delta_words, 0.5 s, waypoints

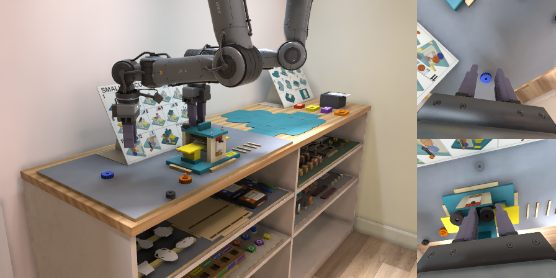R -39 329 1272, 0 100 0, 63 0 78, 35. L -233 346 1088, 0 100 0, 1 0 -100, 35. Base. Camera 1307, 0 30 96, 100 0 0

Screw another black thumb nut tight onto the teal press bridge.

R right 1 ccw 49 L right 0
